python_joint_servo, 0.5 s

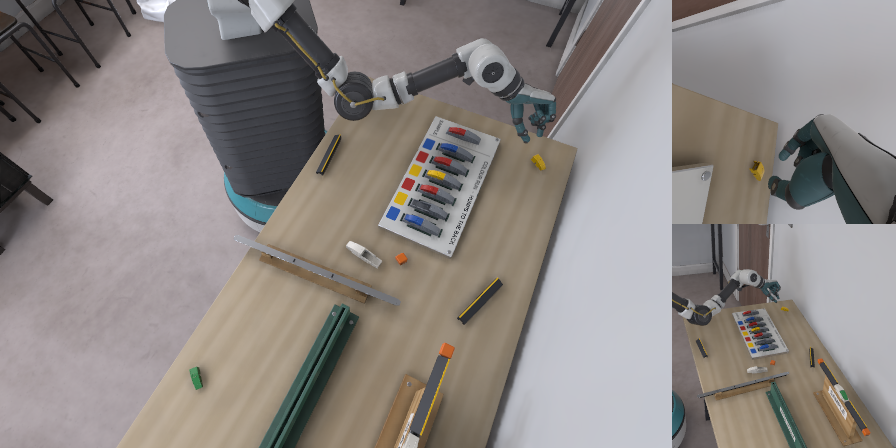R joints 39 29 80 6 -63 -32, 627 -531 66, 15 -64 -75, 97 22 0, 12, tips 15 28 124, 15 66 125, 7 43 74, -10 40 66, -21 39 60. Torso joints 241. Base. Camera 49 -1037 825, 7 45 -89, 98 -22 -4
arm.servo_j([0.681, 0.500, 1.390, 0.098, -1.099, -0.555])
arm.gripper.move(0.012)
arm.move_thumb(0.015, 0.028, 0.124)
arm.move_index(0.015, 0.066, 0.125)
arm.move_middle(0.007, 0.043, 0.074)
arm.move_ring(-0.010, 0.040, 0.066)
arm.move_little(-0.021, 0.039, 0.060)
torso.move(0.241)
base.move(0.000, 0.000, 0.000)

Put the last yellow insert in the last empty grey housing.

arm.servo_j([0.726, 0.463, 1.265, 0.021, -1.022, -0.531])
arm.move_middle(0.007, 0.043, 0.075)
